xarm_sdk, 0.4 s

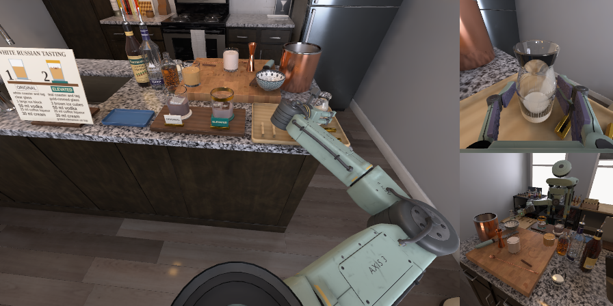R 869 -279 47, 66 -67 -34, -71 -70 0, 75. Base. Head 5 45. Camera 237 7 430, 71 6 -71, 9 -100 0
arm.set_servo_cartesian([869.1, -278.7, 46.6, -179.8, -70.0, -45.6])
arm.set_gripper_position(529)
base.move(0.0, 0.0, 0.0)
head.move(5.0, 44.9)

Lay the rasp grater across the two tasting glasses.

arm.set_servo_cartesian([849.5, -259.3, 56.1, -179.8, -70.0, -45.6])
base.move(0.1, 0.1, 0.0)
